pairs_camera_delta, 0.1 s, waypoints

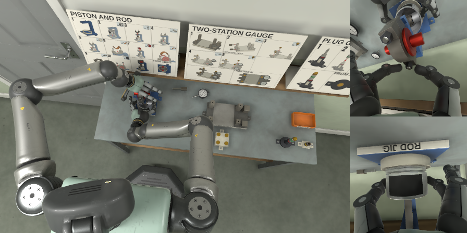R -169 -74 1319, 11 -70 71, -99 -12 3, 77, tips 0 -52 145, 23 78 145, 0 43 145, -23 77 145. L -158 -154 1178, 27 0 96, -79 -57 23, 23, tips 0 21 129, 23 -102 129, 0 -20 131, -23 -101 131. Base. Camera 1307, 0 -27 -96

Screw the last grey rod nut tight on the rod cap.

R: position x=+0 y=+0 z=+0 grip=-14 thumb thumb_x=+0 thumb_y=+14 thumb_z=-1 index index_x=+0 index_y=+1 index_z=+0 middle middle_x=+0 middle_y=-20 middle_z=-4 ring ring_x=+0 ring_y=+1 ring_z=+0 | L: position x=+0 y=+0 z=-1 rotation rx=+0.0 ry=-0.2 rz=-0.3 grip=+2 thumb thumb_x=+0 thumb_y=+1 thumb_z=+0 index index_x=+0 index_y=+0 index_z=+0 middle middle_x=+0 middle_y=-1 middle_z=+0 ring ring_x=+0 ring_y=-2 ring_z=-2 | base forward=+0 left=+0 turn_left=+0.0
